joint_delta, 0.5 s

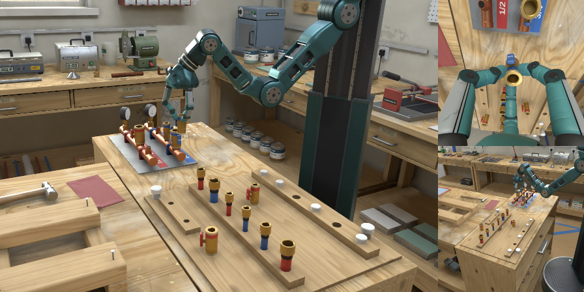R joints 39 38 98 -11 -95 -166, 477 -343 192, 5 -2 -100, -54 84 -4, 19, tips 0 -15 152, 17 10 152, -16 9 151. Torso joints 727. Base. Camera 1513 369 594, -81 -45 -37, -49 87 3

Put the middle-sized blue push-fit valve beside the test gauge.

R621581358483545527512t501533477i458474461m538479467 B500500500
